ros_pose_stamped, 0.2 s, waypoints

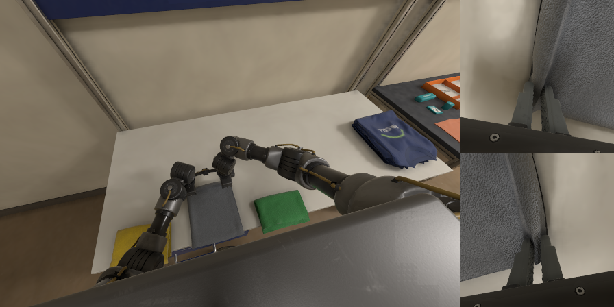R 484 -81 841, 9 0 -100, 100 0 9, 11. L 484 80 843, 10 0 -99, -99 0 -10, 12. Base. Head -14 54. Camera 121 -18 1603, 56 -14 -81, -25 -97 0
right_pose: {position: {x: 0.4837, y: -0.0805, z: 0.8415}, orientation: {x: 0.705, y: 0.707, z: 0.034, w: 0.033}}
right_gripper: {position: 0.0109}
left_pose: {position: {x: 0.4837, y: 0.0797, z: 0.8426}, orientation: {x: -0.706, y: 0.706, z: -0.035, w: 0.037}}
left_gripper: {position: 0.0117}
base: {forward: 0.0000, left: 0.0000, turn_left: 0.000}
head: {pan: -0.248, tilt: 0.950}

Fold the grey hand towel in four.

right_pose: {position: {x: 0.4804, y: -0.0820, z: 0.8461}, orientation: {x: 0.703, y: 0.705, z: 0.063, w: 0.066}}
right_gripper: {position: 0.0096}
left_pose: {position: {x: 0.4809, y: 0.0802, z: 0.8473}, orientation: {x: -0.704, y: 0.704, z: -0.065, w: 0.065}}
left_gripper: {position: 0.0098}
base: {forward: 0.0001, left: 0.0000, turn_left: 0.000}
head: {pan: -0.249, tilt: 0.950}
